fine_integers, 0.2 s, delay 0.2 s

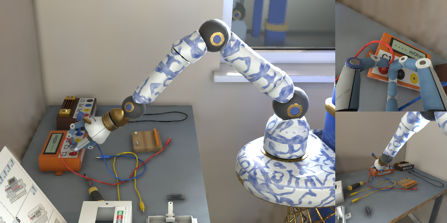R 747 -127 78, 79 -23 -57, -29 -96 -2, 2, tips 0 -13 135, 5 2 130, -4 6 130. Base. Camera 758 1198 833, -22 -87 -44, -97 24 1
74743,-12734,7767,26479,-4131,13923,181,0,-1332,13454,548,217,12973,-381,645,13023,0,0,0

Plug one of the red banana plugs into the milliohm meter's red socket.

74762,-12657,7368,26536,-3989,13650,1567,0,975,11565,-1570,-881,10884,1607,-851,10838,0,0,0
